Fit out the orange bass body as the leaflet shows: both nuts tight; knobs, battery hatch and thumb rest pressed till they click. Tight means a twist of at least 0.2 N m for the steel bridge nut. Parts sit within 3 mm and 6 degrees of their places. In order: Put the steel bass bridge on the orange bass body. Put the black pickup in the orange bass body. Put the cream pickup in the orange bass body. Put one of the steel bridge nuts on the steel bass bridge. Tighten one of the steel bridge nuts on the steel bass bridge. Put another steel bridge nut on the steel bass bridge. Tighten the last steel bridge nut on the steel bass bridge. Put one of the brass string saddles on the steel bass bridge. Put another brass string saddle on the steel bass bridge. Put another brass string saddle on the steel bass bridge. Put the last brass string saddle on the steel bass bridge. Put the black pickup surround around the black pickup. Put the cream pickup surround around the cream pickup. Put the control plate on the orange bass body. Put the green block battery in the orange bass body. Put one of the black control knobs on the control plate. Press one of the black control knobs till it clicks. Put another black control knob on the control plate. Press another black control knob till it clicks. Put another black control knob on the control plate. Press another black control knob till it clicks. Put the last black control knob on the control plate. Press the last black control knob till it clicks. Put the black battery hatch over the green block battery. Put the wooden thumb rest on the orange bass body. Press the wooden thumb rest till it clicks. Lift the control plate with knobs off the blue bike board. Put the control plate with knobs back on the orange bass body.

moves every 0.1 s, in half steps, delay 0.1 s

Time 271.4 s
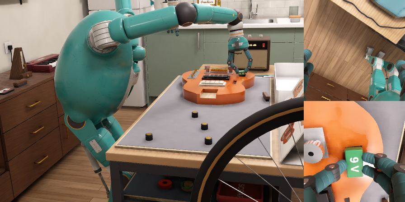C517 R596599678512598487595484473021t500481645i512519646m488519646e531531639 L528569807500600500520500402126t500575645i512426647m488426647e456507828

R504508497515500515500
R503508495513500514500
R503508495510500510500
hold
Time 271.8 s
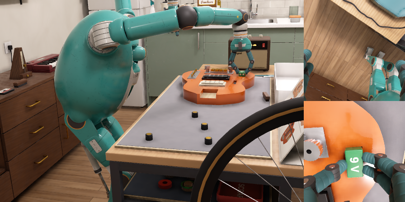C517 R597599677503600497596496472021t500481645i512519646m488519646e532535640 L528569807500600500520500402126t500575645i512426647m488426647e456507828

hold
hold
R500500500
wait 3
R500500500
hold
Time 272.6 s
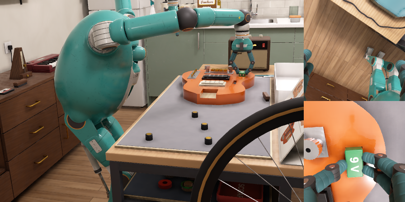C517 R597600677502600498596498472022t500480645i512519646m488519646e532536640 L528569807500600500520500402126t500575645i512426647m488426647e456507828

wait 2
Rt500518493i500485495m500484494
R500502500t500508497i500493498m500493498
R500504500t500499500i500501500m500501500
Rt500498500i500502500m500502500
Rt500497500i500503500m500503500
Rt500496500i500504500m500504500
hold
Rt500497500m500503500
